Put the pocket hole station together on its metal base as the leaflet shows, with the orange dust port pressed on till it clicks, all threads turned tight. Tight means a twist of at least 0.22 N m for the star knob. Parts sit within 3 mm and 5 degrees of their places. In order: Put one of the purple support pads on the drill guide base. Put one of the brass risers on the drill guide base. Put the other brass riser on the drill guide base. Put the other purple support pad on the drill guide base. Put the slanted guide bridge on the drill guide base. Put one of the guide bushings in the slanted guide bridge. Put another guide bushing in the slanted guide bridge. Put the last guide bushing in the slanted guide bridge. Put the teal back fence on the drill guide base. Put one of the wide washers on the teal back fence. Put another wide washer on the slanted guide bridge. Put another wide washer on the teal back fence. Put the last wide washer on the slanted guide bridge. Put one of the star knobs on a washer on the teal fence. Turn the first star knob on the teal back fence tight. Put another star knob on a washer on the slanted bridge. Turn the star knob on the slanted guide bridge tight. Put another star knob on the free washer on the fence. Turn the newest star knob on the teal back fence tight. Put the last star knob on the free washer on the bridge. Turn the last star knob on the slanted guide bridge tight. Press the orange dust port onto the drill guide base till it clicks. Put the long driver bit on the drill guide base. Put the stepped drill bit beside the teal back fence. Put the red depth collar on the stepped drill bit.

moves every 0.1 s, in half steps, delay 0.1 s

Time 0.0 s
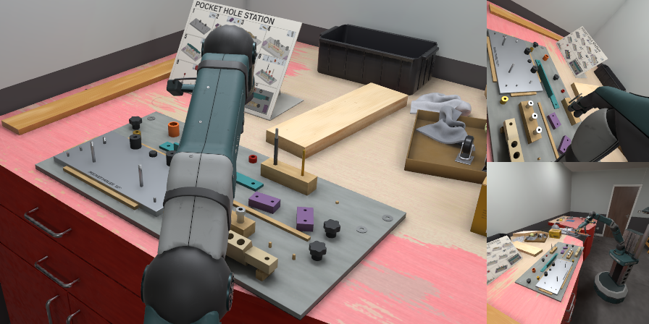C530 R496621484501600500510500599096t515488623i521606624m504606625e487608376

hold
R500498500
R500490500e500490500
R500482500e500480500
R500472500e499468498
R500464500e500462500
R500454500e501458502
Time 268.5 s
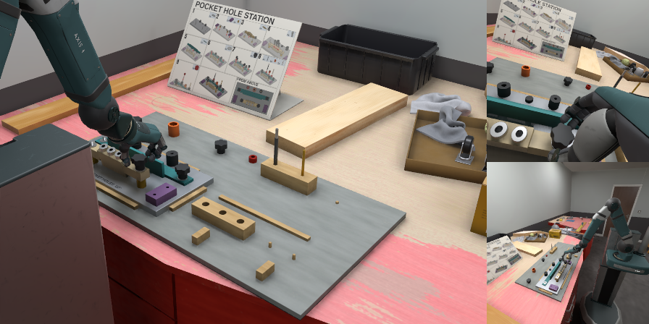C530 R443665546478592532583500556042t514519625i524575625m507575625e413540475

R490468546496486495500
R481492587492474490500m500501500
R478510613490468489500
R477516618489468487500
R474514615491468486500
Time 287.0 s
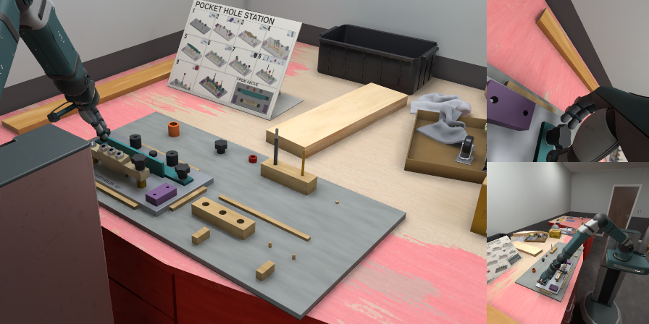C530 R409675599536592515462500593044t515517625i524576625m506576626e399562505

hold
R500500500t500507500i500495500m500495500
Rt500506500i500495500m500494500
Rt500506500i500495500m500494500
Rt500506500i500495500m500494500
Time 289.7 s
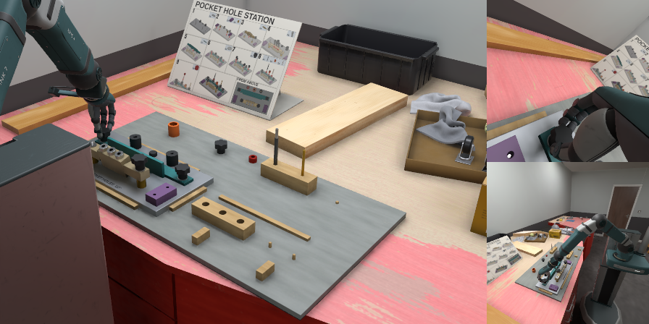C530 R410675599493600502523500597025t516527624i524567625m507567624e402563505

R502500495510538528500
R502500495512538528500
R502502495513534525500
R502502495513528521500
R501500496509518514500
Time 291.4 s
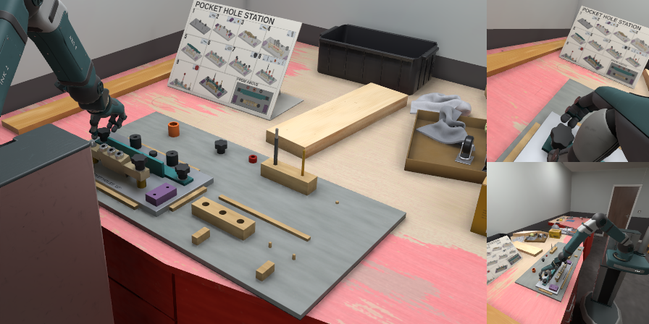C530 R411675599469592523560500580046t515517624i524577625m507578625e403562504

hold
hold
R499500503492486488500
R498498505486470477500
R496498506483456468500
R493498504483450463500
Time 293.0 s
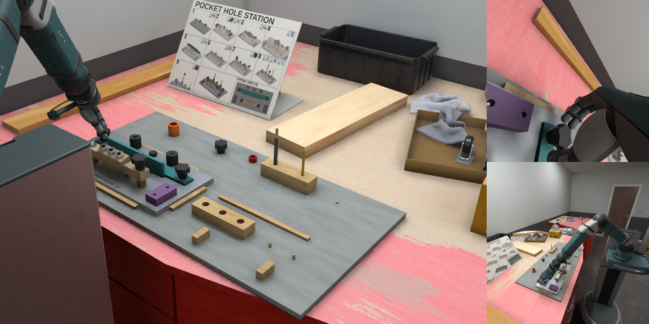C530 R410675599536592514463500593044t515517624i523577625m506576625e399562505

R500500500
hold
Rt501505500i500495500m500496500
hold
Rm500496500
Rt500504500i500495500m500496500
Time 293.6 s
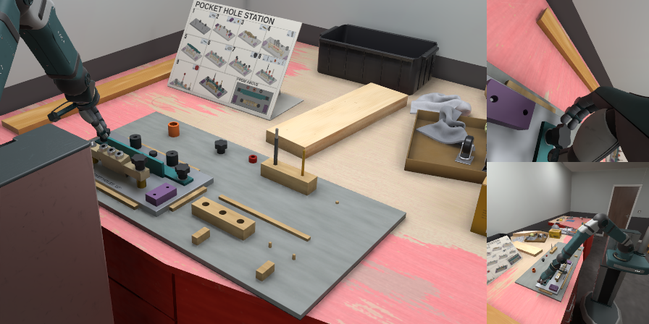C530 R410675599537592515462500592038t515520624i523573625m506573625e399562505

Rt500503500i500495500m500496500
Rt500503500i500495500m500496500
Rt500504500i500495500m500501500
Ri501500500
Ri500498499m500498499
Rt501511497i499493498m500493498
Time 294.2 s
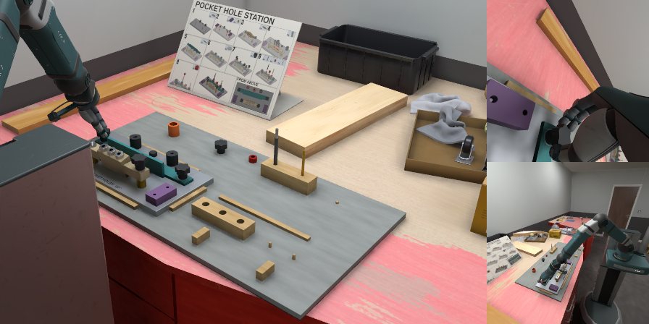C530 R410675599536592514462500593030t515525624i524568626m506571625e399562505

Rt502519494i498488497m500489497
Rt502522493i498487497m499489497
Rt502522493m499489497
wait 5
R501500497
hold
hold
R504498499497512510500
R504498501493526522500
R507498502493534528500
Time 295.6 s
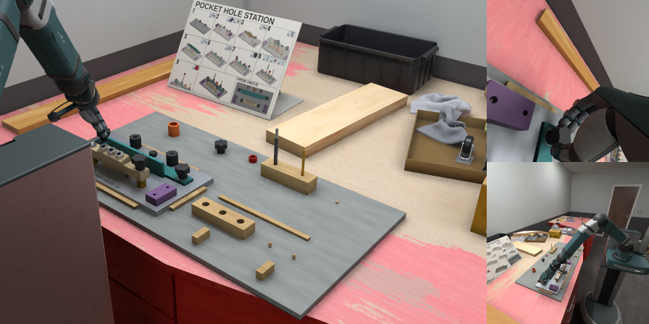C530 R410675599535593513464500593026t515527624i523566626m506568625e399562505

R507498502493536530500
R506498500495538529500
R506498500497540528500
R508498499499540528500t507521493i498488496
R508498499502540529500
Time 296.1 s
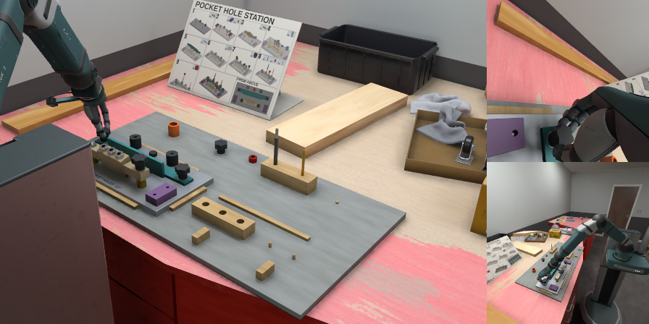C530 R410675599513599501495500600025t511528624i524566625m506568625e401563505

R508498499503540528500
R508498497505540528500t509520494
R508498497505540528500
R508498497507540527500
R507498496512538528500
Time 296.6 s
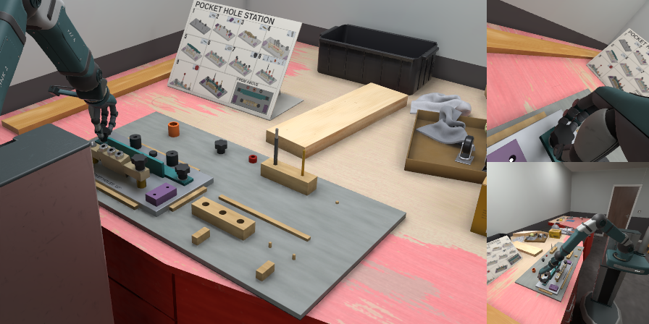C530 R410675599488599504530500595024t511528623i524566625m506567625e402563505

R507500496514538527500t511520494i498487496
R507500496515534525500
R504500494514528523500
R503500497509518514500
R504498499t513520494i497486495
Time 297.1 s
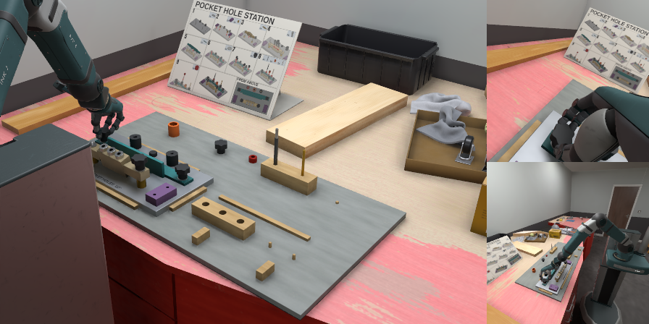C530 R410675599470593521557500582024t510528623i525566626m506567625e403562504

hold
hold
Rt508510498i498493498m500495499
Rt500501500i500501500m500499500
Rt500498500i500502500m500502500
Rt500496500i500504500m500504500
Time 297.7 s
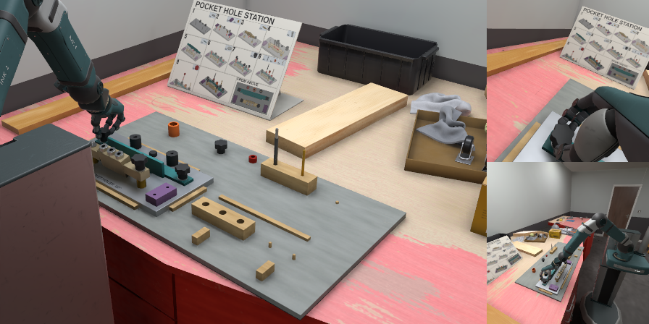C530 R411675599469592523559500581025t510528623i525567626m506567625e403561504

Rt502493500i500508500m500508500
Rt505492500i499508499
Rt505494501i499504500m500503501
Rt503498501
Rm500499500
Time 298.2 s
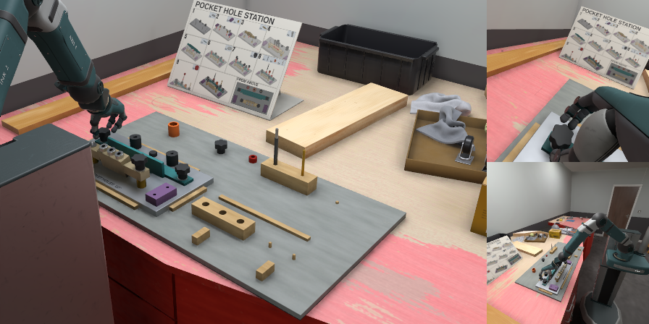C530 R411675599469592523559500580042t513519624i524576625m506575625e403561504

Rt501501500
Rt501500500
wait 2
R502478499t500497500i500502500m500503500
R510460499499500498500
R548464498497500492500
R588484497494500487500t500499500
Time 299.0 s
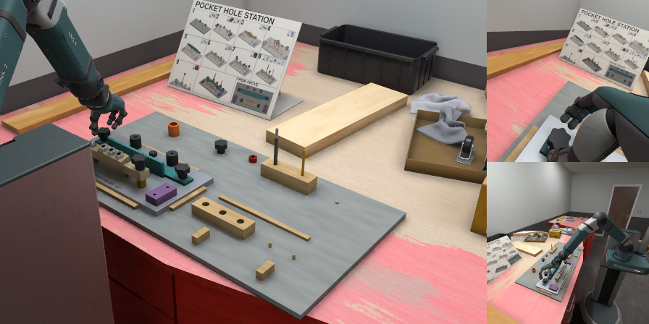C530 R412671599469592523560500580044t515517624i524576626m506576625e404559502

R612498500490500484500
R618502498490498484500
R619502495490498484500
R619502495490498484500
R621506496490498484500
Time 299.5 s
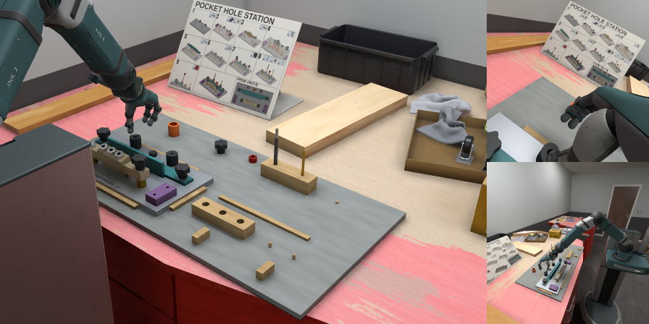C530 R438669598481597516559498581046t515516624i524577626m506577625e414561501

R621506496490496484500
R621506495490496484500
R621506495489496487500
R617510496489496487500
R611512498489494487500
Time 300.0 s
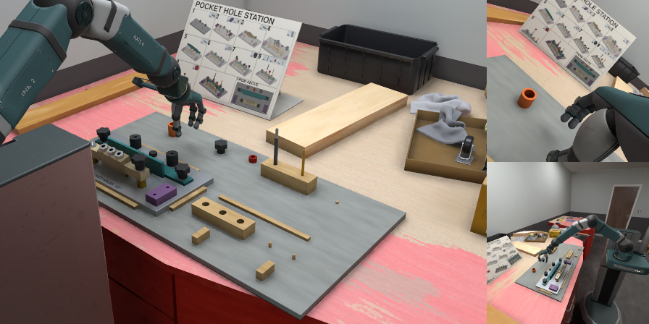C530 R468671597493600506556499583046t515516624i524577626m506577625e426570502

R586516498492496490500
R558516497496498493500
R530512496
hold
hold
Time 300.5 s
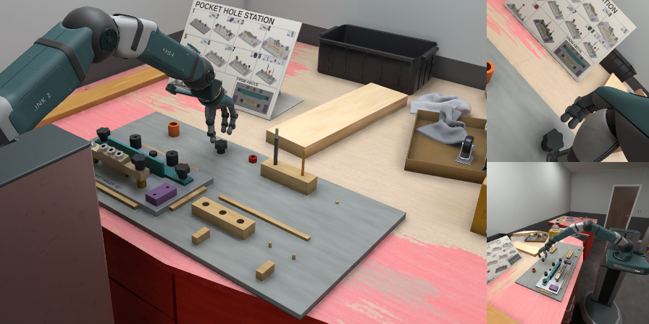C530 R487675596499600500553500585046t515516624i524577626m506577625e434580504

hold
R500514500
R501526502
R501534502
R501528502
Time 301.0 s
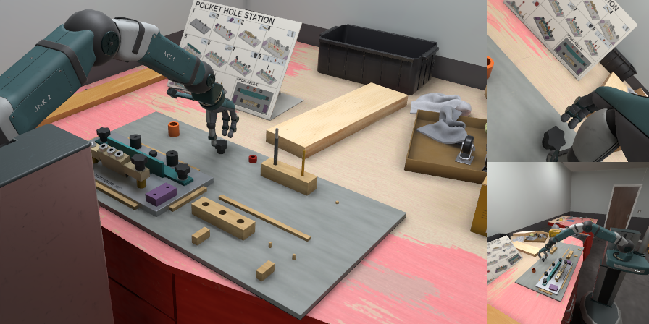C530 R488677596500600500553500585046t515516624i524577626m506577625e435582504

R499518498
R500504500500498500500
hold
hold
R500500500500500500500t500505500i500494500m500495500
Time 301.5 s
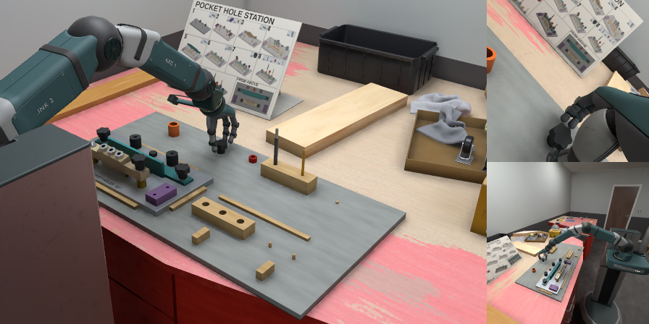C530 R488681596500600500553500585046t515516624i524577626m506577625e435584505

hold
Rt500505500i500494500
Rt500504500i500494500m500495500
Rt500504500i500494500m500495500
Rt500504500i500494500m500495500
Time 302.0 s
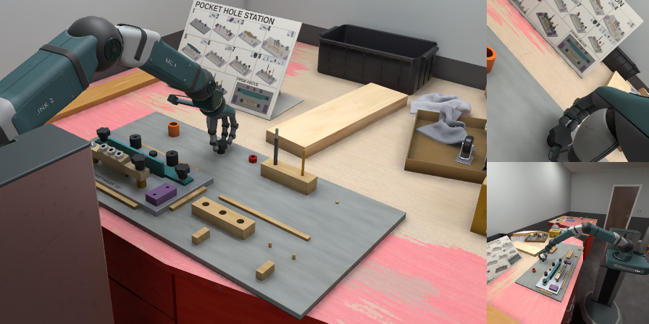C530 R488681596500600500553500585033t515522624i524569626m506571625e435584505

Rt500504500i500493500m500495500
Rt500499500i500498499m500495500
Rm500498500
Rt501509498i499495498m500498499
Rt502518496i499492498m500496498
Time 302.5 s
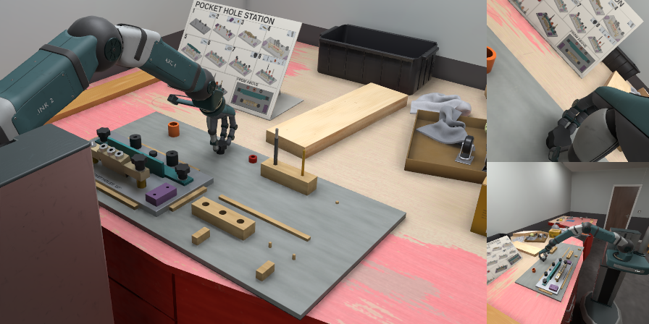C530 R488681596500600500553500585029t515521625i524565625m506566626e435584505

hold
Rt501515497m500495498
Ri498491498
hold
hold
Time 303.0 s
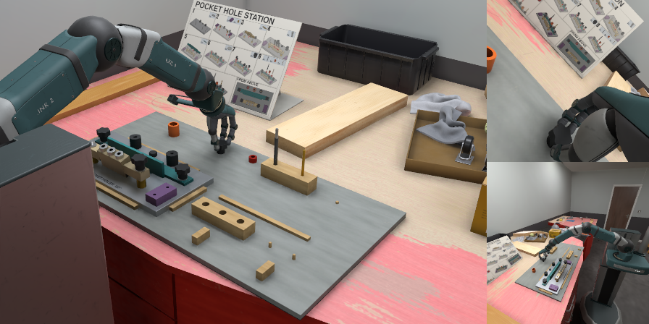C530 R488681596500600500553500585025t514525624i525565626m506566625e435584505

hold
R495482498
R485464494500498500500
R456454488500494500500
R423460480500492500500
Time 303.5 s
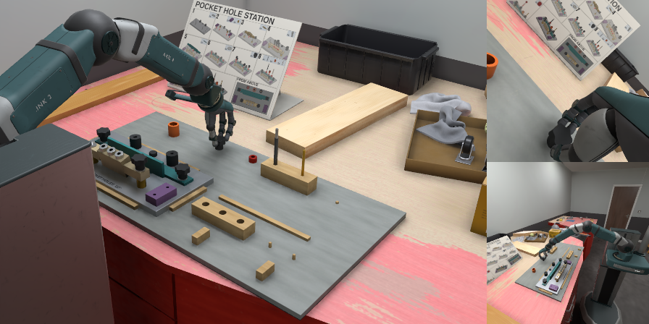C530 R486677595500600500552500585025t514525624i524565626m506566625e434581504

R400466475500488500500t503515496i498490497
R395472470498488501500t503517496i498489497m500493498
R393474471498486501500t504519495i498488497m500492497
R391476472498486501500
R389476472498484501500i498488496
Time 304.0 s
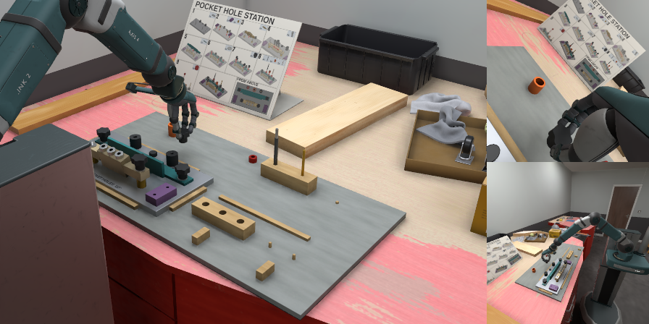C530 R461669589501600500543499590025t515525624i524565626m506565625e423563499

R391476472498484501500
R392476474498484501500
R390478474499484503500
R389478472498482501500
R389478472500482500500
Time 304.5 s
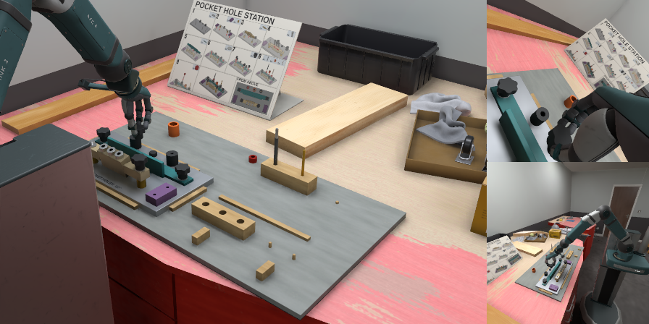C530 R434663581500600500530500596025t515525624i524564626m506565625e411551492

R392482474500482500500
R397488476498482501500
R418496482498486501500
R443504488498490501500
R470506493
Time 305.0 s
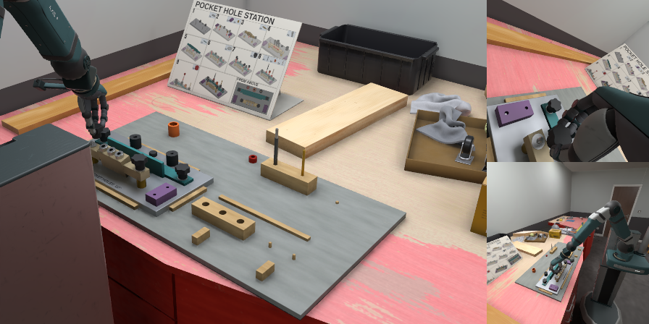C530 R411660575501600500515500599025t515525624i524564626m506565625e401544486

hold
hold
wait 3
R498500501
hold
R499500503
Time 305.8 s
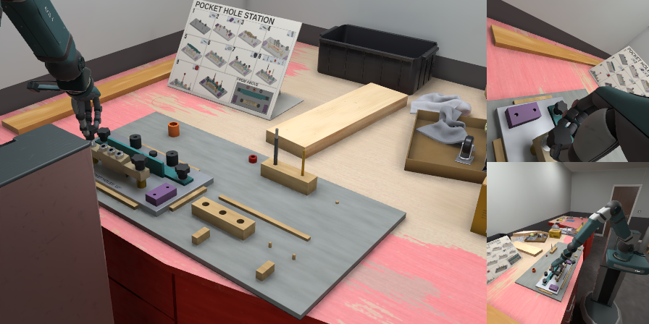C530 R409661575500600499514501599025t515525624i524564626m506565625e400544486

hold
hold
hold
R502504499503506503500
R506508500506510506500
R506510500506508504500
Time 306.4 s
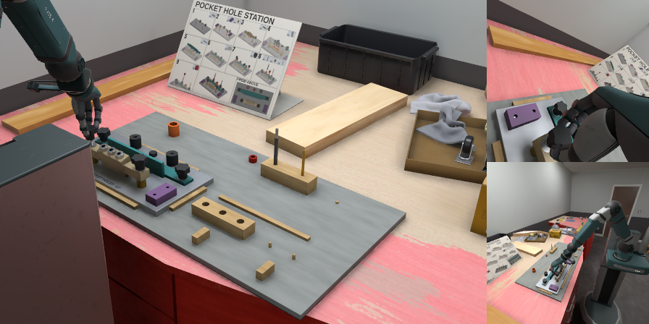C530 R409661575499600501516499599025t515525624i524564626m506565625e400544486

R502508499
R500508500
R500506500
hold
hold
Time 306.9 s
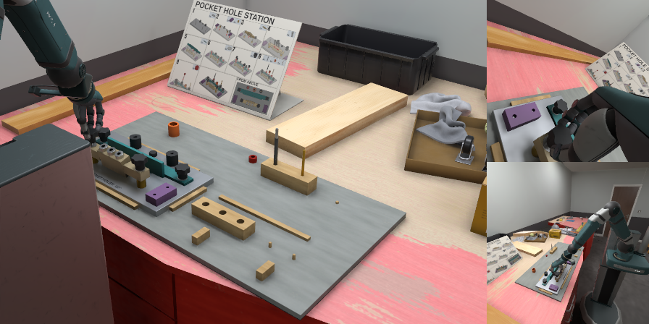C530 R409663575498600503518498598025t515525624i524564626m506565625e400545487

R500500500
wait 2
R500502500
R500504500
R500504500
R500504500
hold
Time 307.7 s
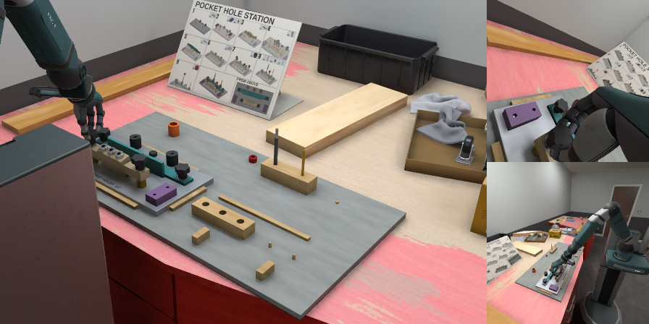C530 R409664575498600503518498598025t515525624i524564626m506565625e400545488

hold
Rt502515496i498491497m500495498
Rt501505499i499497499m500498499
Rt500499500i500501500m500501500
Rt500497500i500503500m500503500
Rt500495500i500505500m500505500
Rt500492500i500511500m500510500
Rt500495500i500508500
Rt500498500m500505500
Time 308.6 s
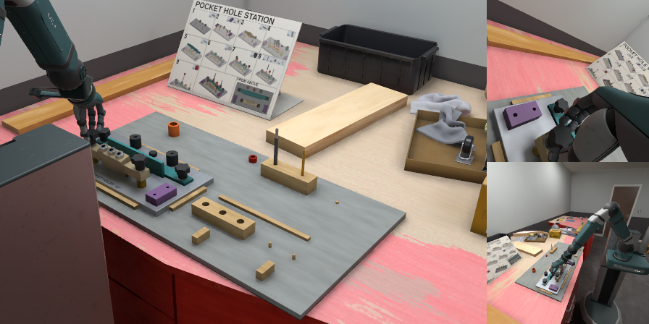C530 R409664575498600503518498598039t515519624i524573626m506573625e400545488

Rt500501500m500501500
Ri499499500
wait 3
R498498507497496497500
R498496511494492496500
R498496511496492495500
hold
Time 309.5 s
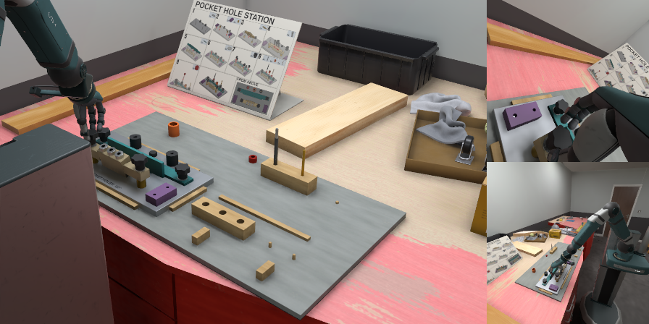C530 R409664576499600501516499599042t515518624i523575626m506575625e400546488

hold
Rt501502500
R498500501
R489500510500498500500
R477500520500496500500t501503500
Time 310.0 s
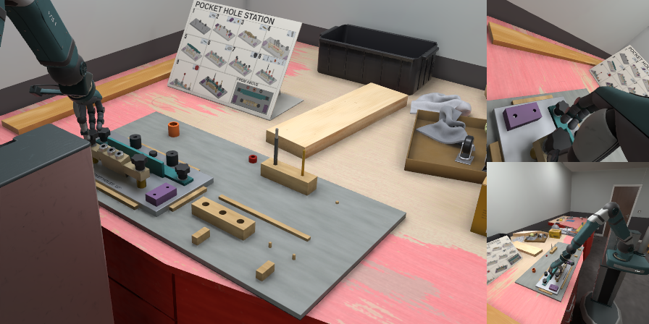C530 R409664577500600500514500599043t515517624i523575626m506575625e400546489

R478500529500496500500
R486500534500496500500
R500500536500500500500t501508499
R512500534t499510499
R524500526502504499500t497510499
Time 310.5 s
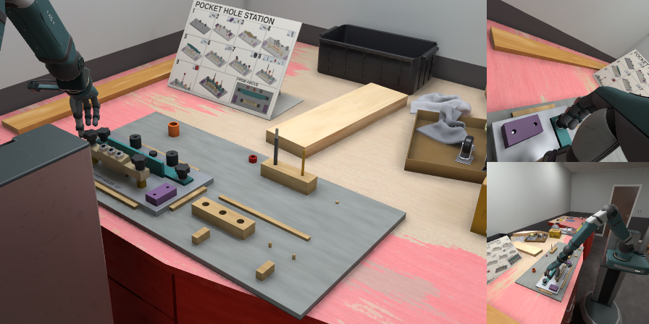C530 R405664584500600499512501599045t520515625i523575626m506575625e399549492

R532500514502506499500t494508499
R535502498500506500500t492503499
R532502487500506500500t492499500
R523502475t493496500
R514502468500502500500t495493501
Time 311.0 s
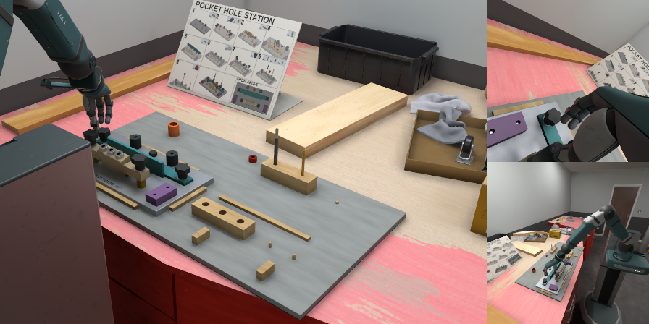C530 R413664585500600500516500599033t515528623i523575626m506575625e402550493

R500502464t497491501
R488502466t500489501
R476502474500496500500t502489502
R469502483500494500500t505490502
R463502498500492500500t508493501
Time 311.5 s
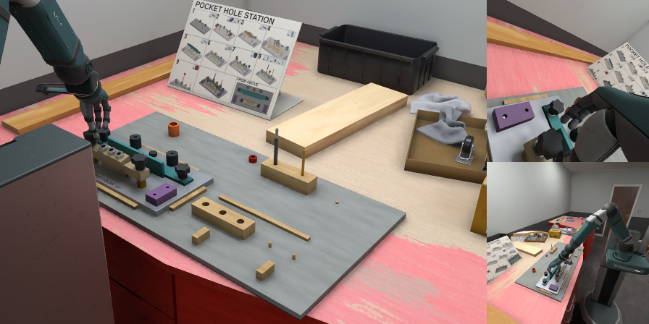C530 R411664578500600500515500599042t507518624i523575626m506575625e401547490

R466500512500494500500t509497501
R476500523498496501500t509501500
R487500530498498501500t507505500
R500502532t505507500
R511500532502502499500t502509500
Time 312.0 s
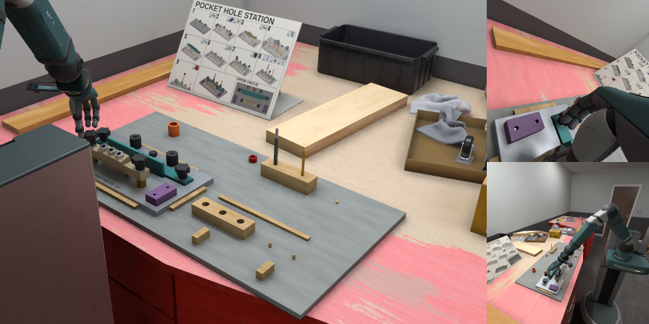C530 R405664582500600500511500599050t518510625i523575626m506575625e399548491

R523500524502504499500t499510499
R532500514500506500500t496511499
R536502500500506500500t494508499
R533502486500506500500t492503500
R523502473t491499500
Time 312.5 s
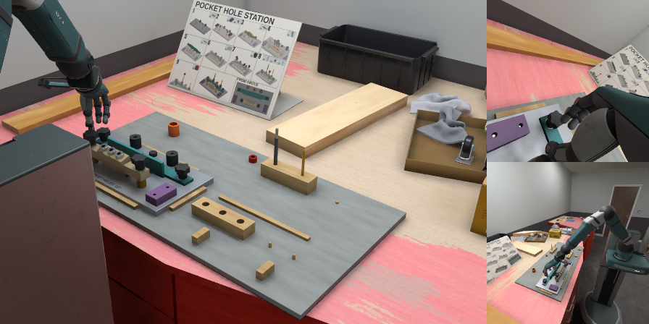C530 R411664586500600500515500599035t522526623i523575626m506575625e401550494

R514502466500502500500t491494501
R500504464t492491501
R488504464500498500500t496488502
R476504472500496500500t500487502
R469504483500494500500t503487501
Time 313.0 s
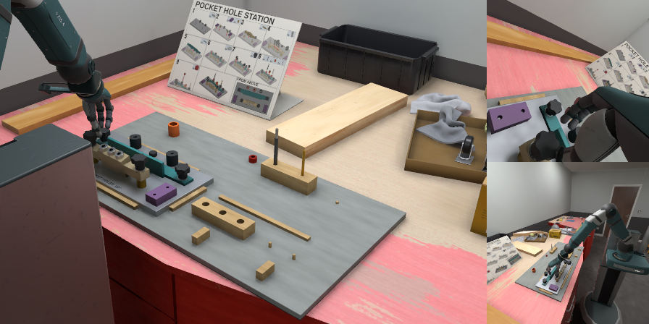C530 R413664579500600501517499599036t508524623i523575626m506575625e402548490

R463502498498492501500t507491501
R466500512500494500500t509496501
R474500522500494500500t509500501
R487500530t508504500
R500502532t506508500
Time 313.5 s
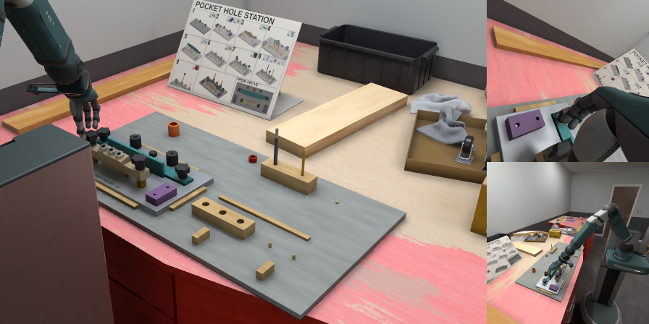C530 R405664581500600500511500599051t514509625i523575626m506575625e399547491

R513500532500502500500t503510499
R523500524500504500500t500511499
R532500514500506500500t496511499
R536502500500506500500t494509500
R533502486500506500500t492504500
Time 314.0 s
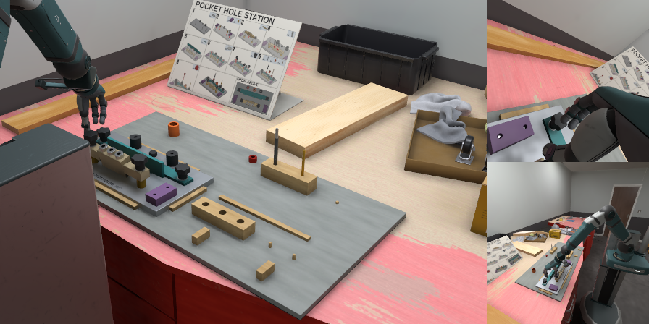C530 R410664587500600500514500599038t524522623i523575626m506575625e400550494

R523502473500504500500t490499500
R514502466500504500500t490495501
R500504464500500500500t492491501
R488504466t496488502
R476504472500496500500t500487502
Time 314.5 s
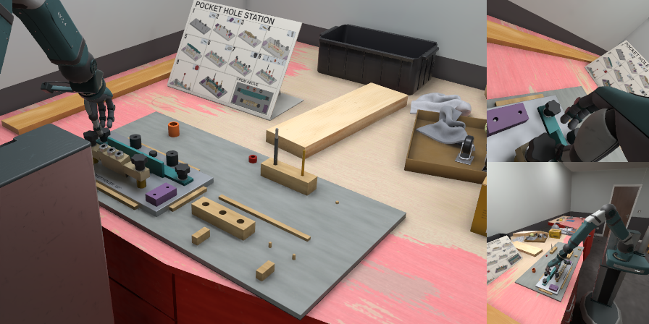C530 R414664581500600500517500599033t510527623i523575626m506575625e402548491

R466502482500494500500t503488501
R463502496500492500500t507492501
R466500512500494500500t509496501
R476502523500496500500t509501501
R487502530500498500500t508504500
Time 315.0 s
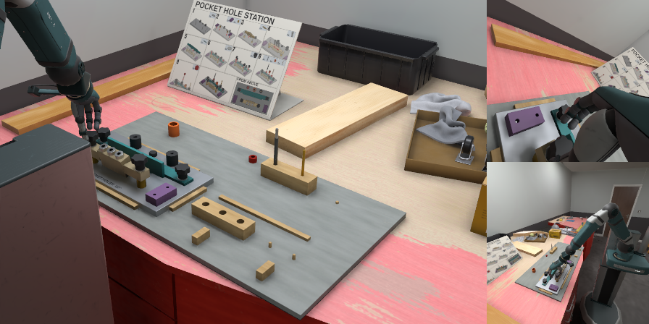C530 R406664579500600500512500599050t512510625i523575626m506575625e399547490

R500502532t506508500
R511500532500502500500t503510499
R523500524500504500500t500511499
R532500514500506500500t496511499
R536500500500506500500t494508499
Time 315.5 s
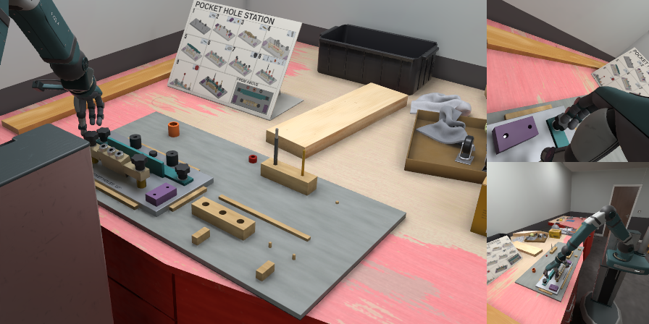C530 R408665586500600500513500599042t524518624i523575626m506575625e400550494

R533502486500506500500t492503500
R523502473t490499500
R514502466500502500500t491495501
R500504464t492491501
R488504464500498500500t496489502
